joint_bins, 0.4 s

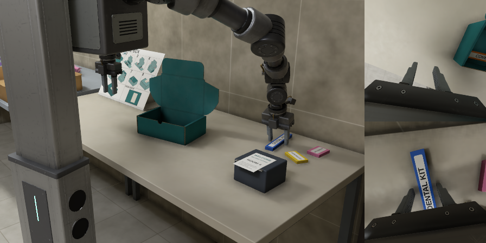R joints 64 32 -109 48 -37 -2 -64, 621 -413 796, 26 -2 -97, -8 -100 0, 55. L joints 79 39 -108 118 -71 -19 -13, 404 258 944, 0 0 -100, 0 -100 0, 40. Torso joints 890. Base. Camera -715 -850 1353, 79 52 -34, 55 -83 0

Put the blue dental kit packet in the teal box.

128 127 128 127 128 129 128 54 128 128 128 128 128 128 128 93 128 128 128 128
